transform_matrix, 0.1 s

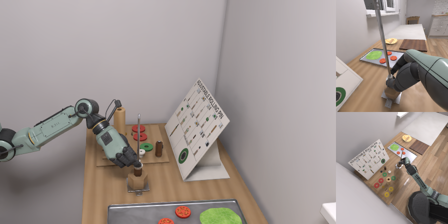R 662 -379 911, 61 -20 -76, -31 -95 0, 5, tips 20 39 149, 22 73 150, 8 54 76, -13 51 67. Camera 192 -1276 1643, 49 74 -46, 85 -52 6
matrix: 0.727 -0.308 0.614 0.662 -0.232 -0.951 -0.202 -0.379 0.646 0.004 -0.763 0.911; gripper: 0.005; thumb: 0.020 0.039 0.149; index: 0.022 0.073 0.150; middle: 0.008 0.054 0.076; ring: -0.013 0.051 0.067

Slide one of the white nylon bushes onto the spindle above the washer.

matrix: 0.727 -0.308 0.613 0.662 -0.232 -0.951 -0.202 -0.379 0.646 0.004 -0.763 0.911; gripper: 0.006; thumb: 0.020 0.038 0.149; index: 0.021 0.073 0.150; ring: -0.013 0.051 0.068
